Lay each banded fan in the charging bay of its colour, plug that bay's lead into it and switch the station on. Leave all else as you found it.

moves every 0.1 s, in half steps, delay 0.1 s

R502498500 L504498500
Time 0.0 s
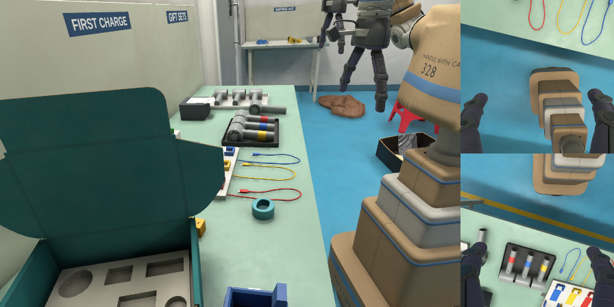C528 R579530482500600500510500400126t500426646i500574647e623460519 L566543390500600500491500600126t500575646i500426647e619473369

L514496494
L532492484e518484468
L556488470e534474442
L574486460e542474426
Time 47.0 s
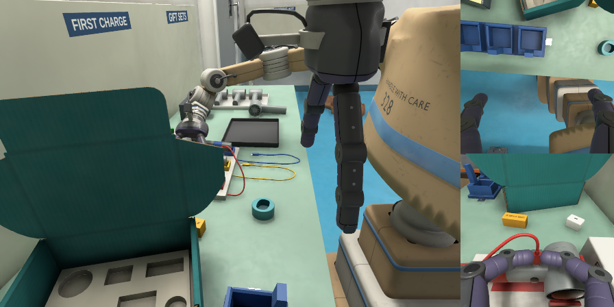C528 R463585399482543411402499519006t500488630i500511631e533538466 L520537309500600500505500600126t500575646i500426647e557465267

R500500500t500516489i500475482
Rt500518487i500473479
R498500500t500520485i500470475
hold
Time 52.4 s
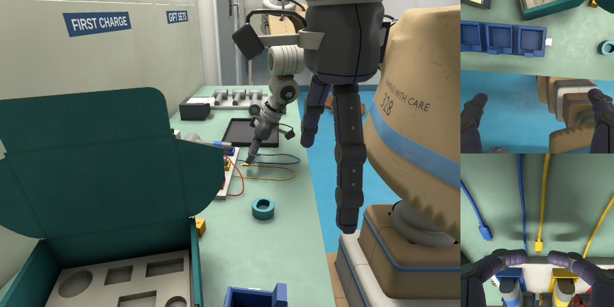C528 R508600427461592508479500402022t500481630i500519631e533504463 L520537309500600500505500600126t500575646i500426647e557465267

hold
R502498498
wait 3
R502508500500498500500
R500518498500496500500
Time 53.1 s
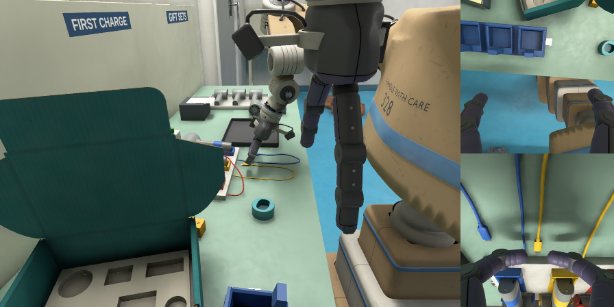C528 R507600427461591508479500402022t500481630i500519631e533505463 L520537309500600500505500600126t500575646i500426647e557465267

R500524498
R499520496500496500500
R501510492500490502500
R500502488500484502500
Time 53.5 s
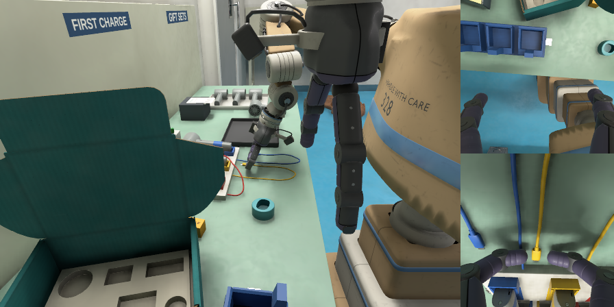C528 R507605426461592507482500402022t500481630i500519631e532509463 L520537309500600500505500600126t500575646i500426647e557465267

R498498484498482500500
R497498482498482500500
R497500482500482500500
R498500484500484500500
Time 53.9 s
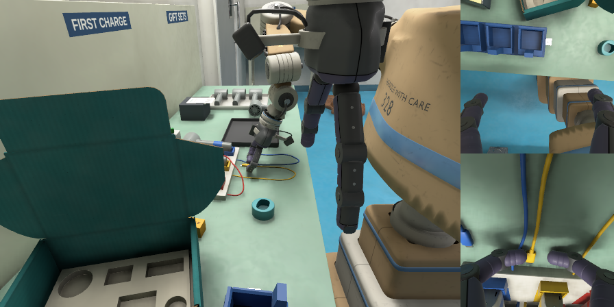C528 R506605423459591502495500400023t500480630i500519631e532510465 L520537309500600500505500600126t500575646i500426647e557465267

Rt500501499
R502502498498500500500
R502504502498506500500t500502499
R505506503500506500500t500502500
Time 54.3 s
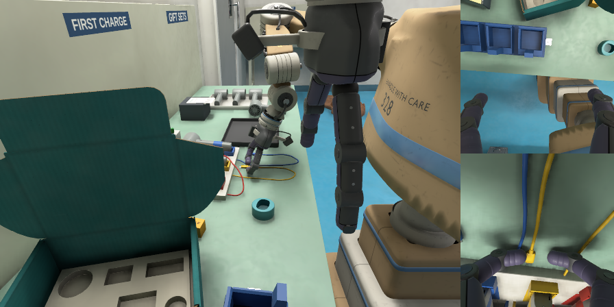C528 R506605421459591500500500400023t500479630i500519631e532510465 L520537309500600500505500600126t500575646i500426647e557465267

R504506501
hold
Rt500501501
hold
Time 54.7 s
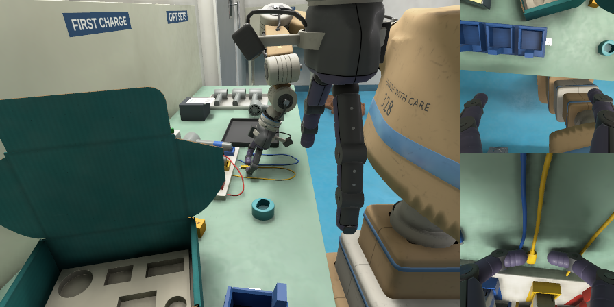C528 R506605422459591501497500400022t500481629i500519631e532510464 L520537309500600500505500600126t500575646i500426647e557465267

Rt500499502i500495500
Rt500499501
Ri500495500
Ri500495500
Ri500495500
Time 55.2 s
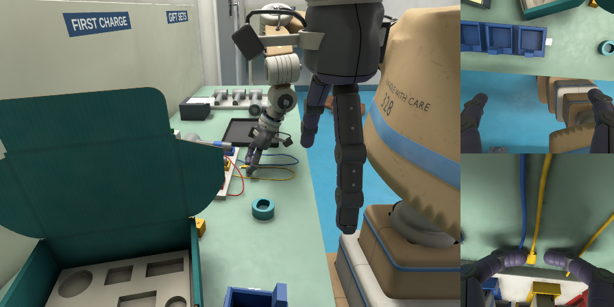C528 R506605422459591502498501400017t500480629i500514630e532510464 L520537309500600500505500600126t500575646i500426647e557465267

Ri500495500
Ri500495500
Ri500495500
Ri500495500
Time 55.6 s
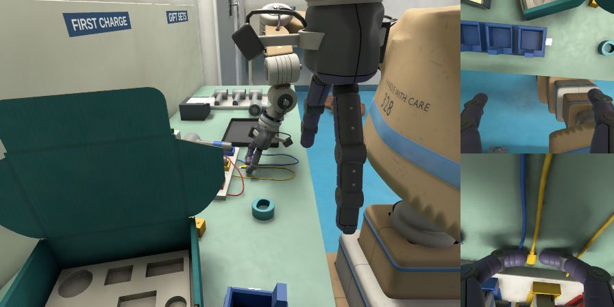C528 R506605422459591502498501400011t500480628i500508630e532510464 L520537309500600500505500600126t500575646i500426647e557465267

Ri500495500
Ri500495500
Rt500509498i500490493
Rt500517493i500480484
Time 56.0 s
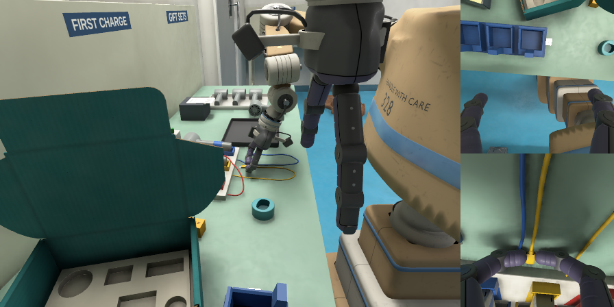C528 R506605422459591501498500400008t500480629i500504631e532510464 L520537309500600500505500600126t500575646i500426647e557465267

Rt500523488i500473475
hold
Rt500522487i500472474
Rt500522486i500471473
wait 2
R502498500500500500500t500521488i500473476
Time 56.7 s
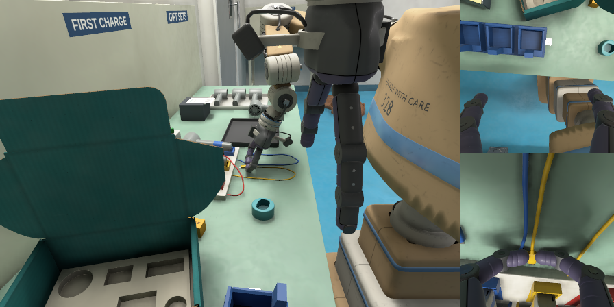C528 R506605422459591502497501400006t500482629i500505631e532510464 L520537309500600500505500600126t500575646i500426647e557465267

Rt500512494i500488488
Rt500502499i500506497
Rt500497500i500513499
Rt500496501i500515500
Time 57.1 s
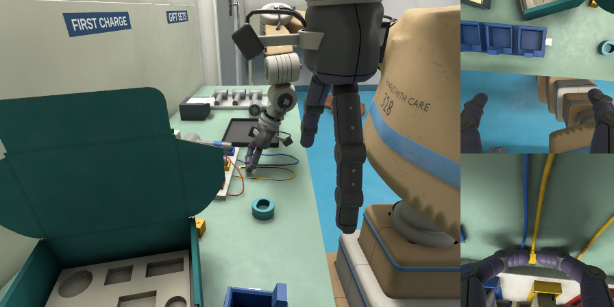C528 R506605422459591502498501400007t500484629i500507630e532510464 L520537309500600500505500600126t500575646i500426647e557465267

Ri500511501
Rt500497502i500504501
Rt500497502
R502496502t500497502
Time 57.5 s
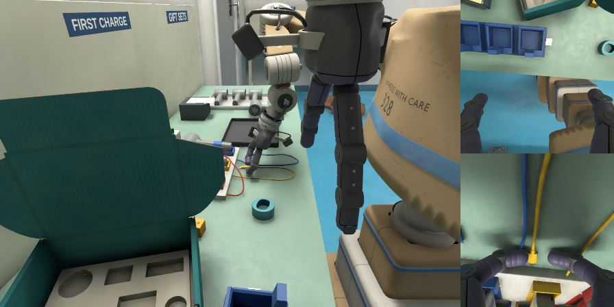C528 R506605422459591502498501400022t500481629i500520631e532510464 L520537309500600500505500600126t500575646i500426647e557465267

R504490501i500499500
R504480501498502500500
R504468499
R502470500t500501500
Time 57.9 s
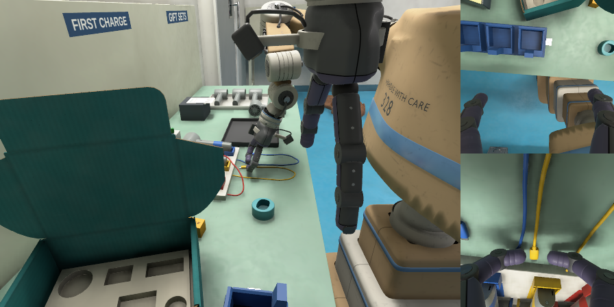C528 R506603422459591501497500400024t500479631i500519631e532509465 L520537309500600500505500600126t500575646i500426647e557465267

R502482500t500502499
hold
hold
R500508502500498500500
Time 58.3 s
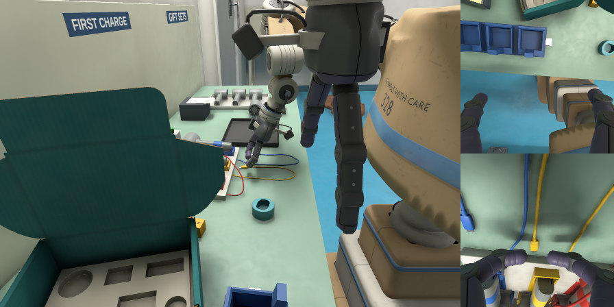C528 R506600422459591501497500400022t500480630i500519631e533506465 L520537309500600500505500600126t500575646i500426647e557465267

R501520506498498500500
R501524506498498500500
R502520500500496500500
R501510492500490500500
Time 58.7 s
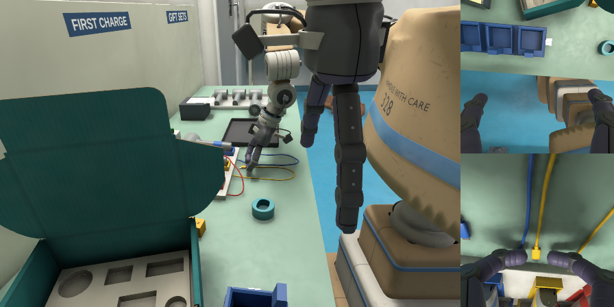C528 R506604423459591500499499400022t500480630i500519631e533510467 L520537309500600500505500600126t500575646i500426647e557465267

R502502486500484500500
R501498482498482500500
R501500480498482500500
R503500479498480500500t500503499
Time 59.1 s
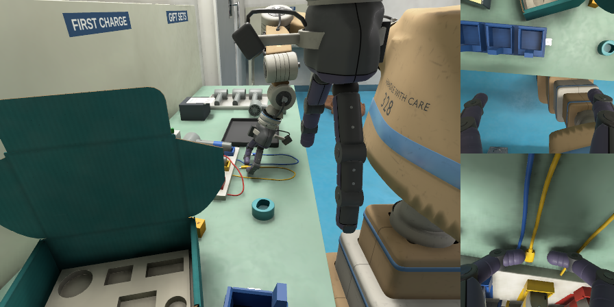C528 R506605420460591495510500401026t500477631i500519631e534511468 L520537309500600500505500600126t500575646i500426647e557465267

R503500479500482500500t500505499
Rt500507498
R503504492498500498500t500508498
R503506493496504499500t500510497
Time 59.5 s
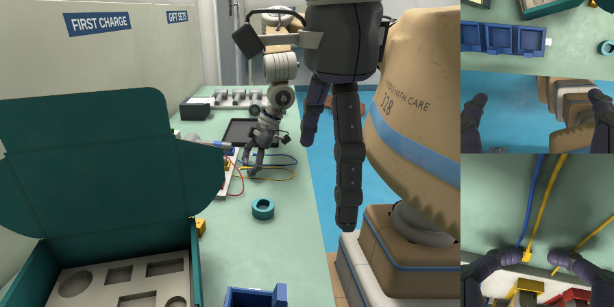C528 R505605419460591493518500402027t500475631i500519631e534512469 L520537309500600500505500600126t500575646i500426647e557465267

R505510495498506500500t500510497
Rt500511497
hold
Rt500511497
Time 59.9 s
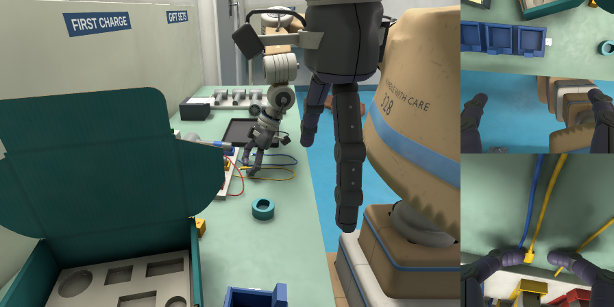C528 R505605420459591495515501401025t500478630i500519631e534512468 L520537309500600500505500600126t500575646i500426647e557465267

hold
Rt500511497
Rt500511497
R509506489t500511497
R509498489t500512497
R509486489t500512496
R507474489e504480499
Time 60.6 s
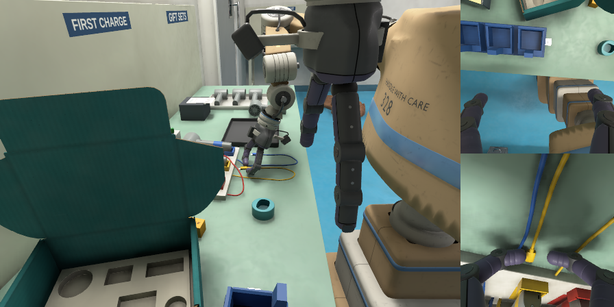C528 R506604419460591494515500401016t500487629i500519631e534511468 L520537309500600500505500600126t500575646i500426647e557465267

R501466496t500498500e506474501
R502476498t500492503e504482501
R502488500t500492503
hold
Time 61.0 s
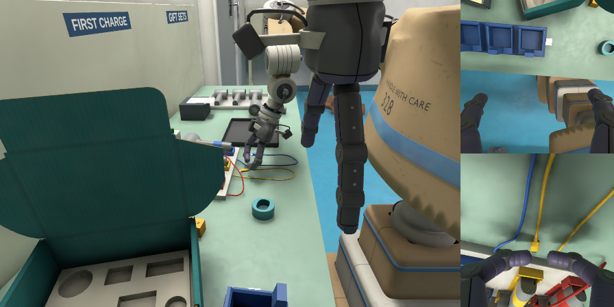C528 R506600418460591494515500401018t500484629i500519631e534507468 L520537309500600500505500600126t500575646i500426647e557465267

Rt500498501
R502500500t500499500
R500508502500506500500t500499500
R500518502500510500500
R500522500
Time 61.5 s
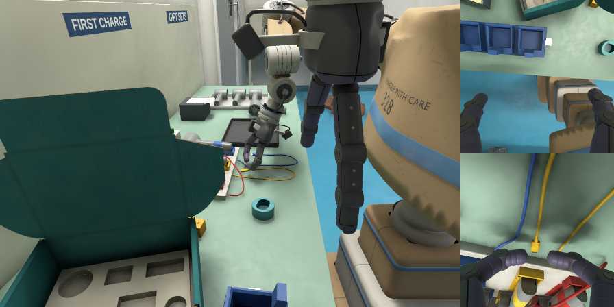C528 R506601419460591495512500401022t500481630i500519631e534509467 L520537309500600500505500600126t500575646i500426647e557465267

R502520498
R503510495500494500500
R505502491500490500500
R505498489500488500500
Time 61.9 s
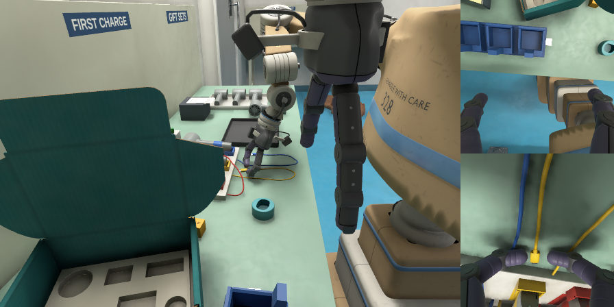C528 R505605418460591495512500401022t500481630i500519631e533511467 L520537309500600500505500600126t500575646i500426647e557465267

R503498490500488500500
R501500496498494500500
R502500502498502500500
R503502504500506500500
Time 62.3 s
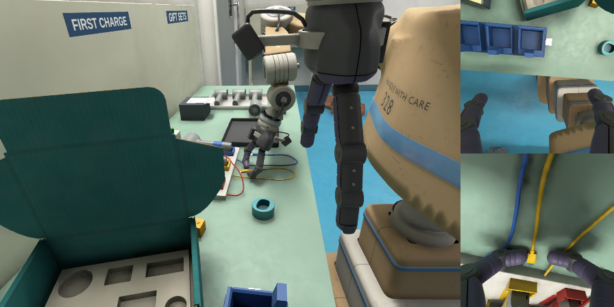C528 R506605416460591492519499402022t500481630i500519631e533512468 L520537309500600500505500600126t500575646i500426647e557465267

R503504504
R503504504500502500500
R503504504500502500500
hold
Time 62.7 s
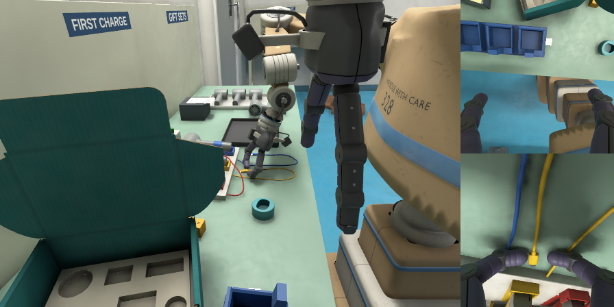C528 R506605417460591492516499401021t500481629i500519630e533512468 L520537309500600500505500600126t500575646i500426647e557465267

hold
Rt500504501i500496501
hold
R502504502i500496501
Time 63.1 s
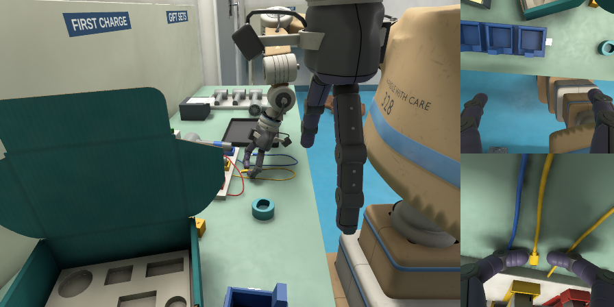C528 R506605417460591493516499401018t500483629i500518630e533512467 L520537309500600500505500600126t500575646i500426647e557465267

Rt500503501i500496501
Ri500496501
Rt500502501i500496501
Rt500503501i500496501
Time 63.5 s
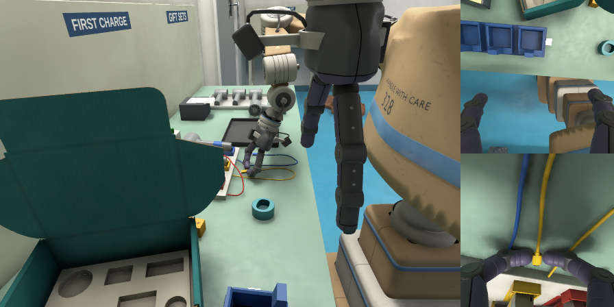C528 R506605417460591493516499401010t500486629i500513630e533512468 L520537309500600500505500600126t500575646i500426647e557465267

R504506499t500498500i500499500
Rt500505497i500489494
R502504500t500512492i500479486
Rt500518488i500474480
hold
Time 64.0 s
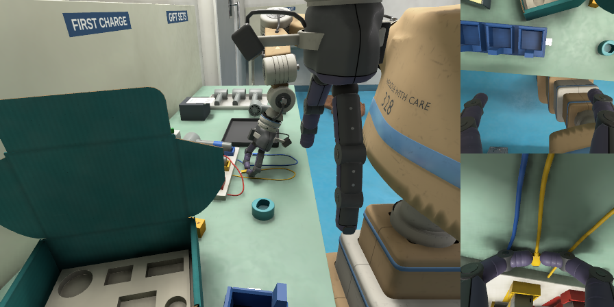C528 R506606417460591493516499401007t500487628i500511629e533512467 L520537309500600500505500600126t500575646i500426647e557465267

Rt500518488i500473480
hold
hold
R502492500497504496500
R502484500493508493500
